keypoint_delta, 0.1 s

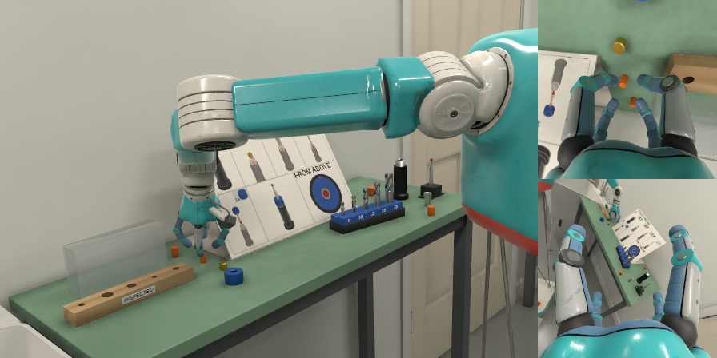R 675 184 1310, -98 17 -6, -4 14 99, 126, tips 0 -73 123, 72 0 123, 0 72 123, -72 0 123. L -161 439 1174, -8 93 35, -3 35 -94, 40, tips 0 27 123, 26 0 123, 0 -27 123, -26 0 123. Base. Camera 493, -1 26 97, 100 6 0

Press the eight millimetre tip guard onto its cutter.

R500500500 L500501503499499506499502496t500495500i495500500m500505500r505500500 B500500500
